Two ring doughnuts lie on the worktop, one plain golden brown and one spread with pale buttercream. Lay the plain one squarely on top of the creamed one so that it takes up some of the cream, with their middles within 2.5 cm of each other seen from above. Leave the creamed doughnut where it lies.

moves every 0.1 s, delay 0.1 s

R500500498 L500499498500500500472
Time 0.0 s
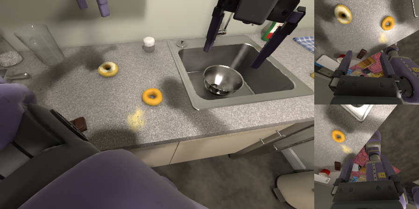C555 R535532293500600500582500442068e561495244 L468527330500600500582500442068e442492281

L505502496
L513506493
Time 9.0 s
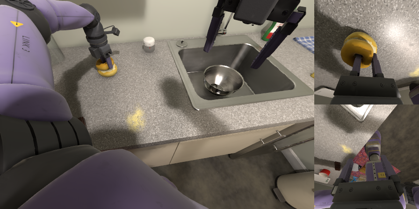C555 R535532293500600500582500442068e562495244 L450586358500600500582500442023e445523303

hold
L500499496
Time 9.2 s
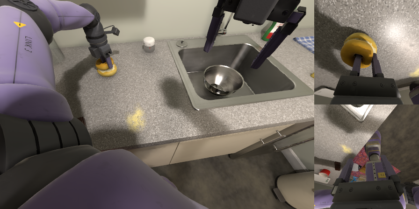C555 R535532293500600500582500442068e562495244 L450586358500600500582500442023e445524303

hold
hold
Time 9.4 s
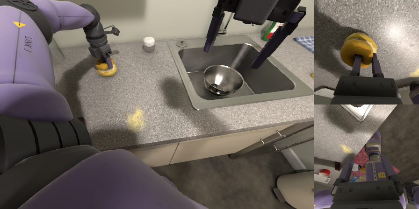C555 R535532293500600500582500442068e562495244 L450587358500600500582500442024e445524303

hold
L500498497500500500510
L501497496
hold
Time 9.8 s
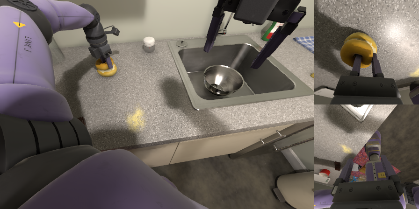C555 R535532293500600500582500442068e562495244 L450587358500600500582500442024e445524303

L501497496
L501493496
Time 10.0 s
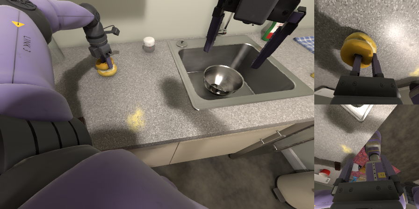C555 R535532293500600500582500442068e562495244 L450586358500600500582500442024e445524303

L501488496
L501483496
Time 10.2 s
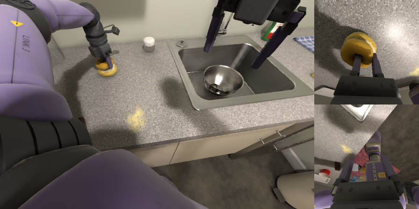C555 R535532293500600500582500442068e562495244 L450585358500600500582500442030e445523303

L501478496
L500473496
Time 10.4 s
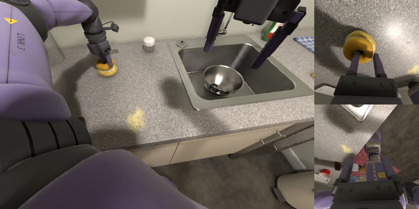C555 R535532293500600500582500442068e562495244 L450582358500600500582500442034e444522302

L501469495500500500535
L502466492
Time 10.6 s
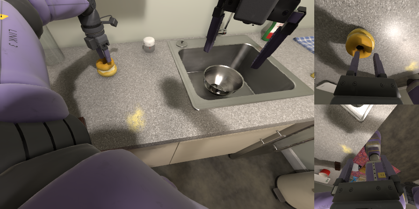C555 R535532293500600500582500442068e562495244 L450576358500600500582500442034e444520301

L503464489
L504468486
